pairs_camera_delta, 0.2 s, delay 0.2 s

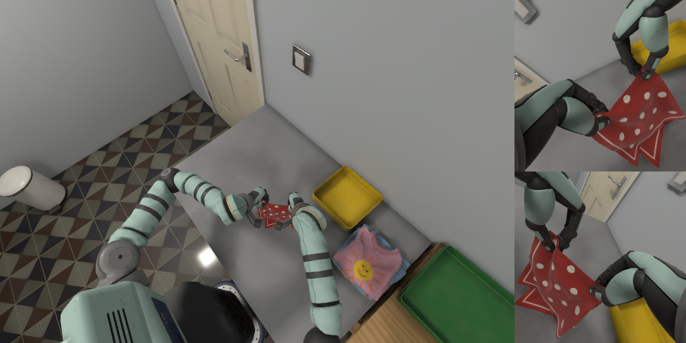R 115 127 863, -9 43 90, 2 -90 43, 0, tips 14 37 102, 14 49 105, 4 45 104. L 27 115 881, 31 47 82, -42 85 -33, 0, tips 11 -36 103, 17 -46 105, 2 -45 104. Base. Camera 983, -11 -47 -88

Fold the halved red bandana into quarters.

R: position x=+2 y=-4 z=-3 rotation rx=+0.0 ry=+0.2 rz=+0.1 thumb thumb_x=+2 thumb_y=+19 thumb_z=-10 index index_x=+3 index_y=-18 index_z=-8 middle middle_x=+0 middle_y=-7 middle_z=-3 | L: position x=-1 y=-4 z=-2 rotation rx=+0.2 ry=-0.1 rz=+0.0 thumb thumb_x=+5 thumb_y=-21 thumb_z=-11 index index_x=-1 index_y=+17 index_z=-8 middle middle_x=+2 middle_y=+7 middle_z=-4
